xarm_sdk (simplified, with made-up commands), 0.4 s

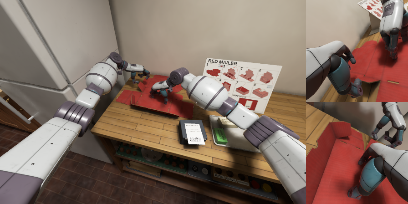R 805 -58 22, 2 0 -100, 59 81 1, 61, tips 20 0 153, 20 109 154, 9 54 92. L 957 58 76, 10 -26 -96, -34 90 -28, 35, tips 19 -20 138, 23 -96 141, 8 -54 93. Base. Head -2 44. Camera 189 -2 593, 72 -2 -70, -3 -100 0
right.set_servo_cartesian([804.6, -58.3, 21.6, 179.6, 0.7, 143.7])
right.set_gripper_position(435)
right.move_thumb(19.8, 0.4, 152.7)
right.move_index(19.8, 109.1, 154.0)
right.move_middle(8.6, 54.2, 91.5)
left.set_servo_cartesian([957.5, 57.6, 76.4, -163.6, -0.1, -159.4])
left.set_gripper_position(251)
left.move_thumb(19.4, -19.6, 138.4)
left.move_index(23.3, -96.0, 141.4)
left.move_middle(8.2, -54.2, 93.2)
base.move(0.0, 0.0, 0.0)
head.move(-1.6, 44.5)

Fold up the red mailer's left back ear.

right.set_servo_cartesian([804.5, -58.6, 0.6, 179.8, 0.3, 144.0])
right.set_gripper_position(326)
right.move_thumb(21.3, 5.4, 152.7)
right.move_index(21.5, 109.6, 155.2)
right.move_middle(8.7, 54.3, 90.9)
left.set_servo_cartesian([974.5, 75.7, 62.5, -162.6, -0.2, -147.2])
left.set_gripper_position(243)
left.move_thumb(22.8, -20.8, 139.3)
left.move_index(23.3, -96.1, 141.5)
left.move_middle(8.2, -54.2, 93.3)
